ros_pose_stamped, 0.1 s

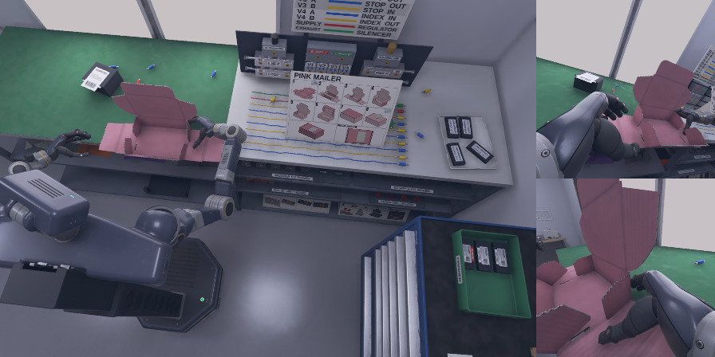R 575 -137 869, -23 71 -67, 83 50 24, 96, tips 29 -12 123, 20 97 126, 4 107 125, -12 107 121, -28 105 102. L 424 233 977, 23 -86 -46, -97 -15 -20, 60, tips 15 -10 124, 21 -85 125, 4 -85 125, -13 -85 122, -27 -87 109. Base. Camera -122 -560 2140, 38 5 -92, 11 -99 -1
right_pose: {position: {x: 0.5751, y: -0.1370, z: 0.8691}, orientation: {x: -0.405, y: -0.819, z: -0.290, w: 0.285}}
right_gripper: {position: 0.0960}
right_thumb: {thumb_x: 0.0289, thumb_y: -0.0119, thumb_z: 0.1229}
right_index: {index_x: 0.0201, index_y: 0.0975, index_z: 0.1261}
right_middle: {middle_x: 0.0039, middle_y: 0.1069, middle_z: 0.1249}
right_ring: {ring_x: -0.0122, ring_y: 0.1069, ring_z: 0.1212}
right_little: {little_x: -0.0279, little_y: 0.1045, little_z: 0.1021}
left_pose: {position: {x: 0.4237, y: 0.2326, z: 0.9772}, orientation: {x: 0.614, y: -0.594, z: 0.445, w: 0.267}}
left_gripper: {position: 0.0600}
left_thumb: {thumb_x: 0.0148, thumb_y: -0.0096, thumb_z: 0.1241}
left_index: {index_x: 0.0212, index_y: -0.0845, index_z: 0.1252}
left_middle: {middle_x: 0.0037, middle_y: -0.0847, middle_z: 0.1253}
left_ring: {ring_x: -0.0126, ring_y: -0.0851, ring_z: 0.1215}
left_little: {little_x: -0.0274, little_y: -0.0874, little_z: 0.1094}
base: {forward: 0.0000, left: 0.0000, turn_left: 0.000}

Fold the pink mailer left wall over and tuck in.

right_pose: {position: {x: 0.5745, y: -0.1350, z: 0.8610}, orientation: {x: -0.402, y: -0.821, z: -0.297, w: 0.275}}
right_gripper: {position: 0.0837}
right_thumb: {thumb_x: 0.0089, thumb_y: -0.0039, thumb_z: 0.1239}
right_index: {index_x: 0.0205, index_y: 0.0926, index_z: 0.1270}
right_middle: {middle_x: 0.0038, middle_y: 0.1065, middle_z: 0.1252}
right_ring: {ring_x: -0.0127, ring_y: 0.1074, ring_z: 0.1220}
right_little: {little_x: -0.0283, little_y: 0.1041, little_z: 0.1025}
left_pose: {position: {x: 0.4130, y: 0.2391, z: 0.9691}, orientation: {x: 0.636, y: -0.536, z: 0.475, w: 0.286}}
left_gripper: {position: 0.0643}
left_thumb: {thumb_x: 0.0148, thumb_y: -0.0074, thumb_z: 0.1241}
left_index: {index_x: 0.0212, index_y: -0.0859, index_z: 0.1252}
left_middle: {middle_x: 0.0037, middle_y: -0.0860, middle_z: 0.1253}
left_ring: {ring_x: -0.0126, ring_y: -0.0865, ring_z: 0.1215}
left_little: {little_x: -0.0273, little_y: -0.0894, little_z: 0.1094}
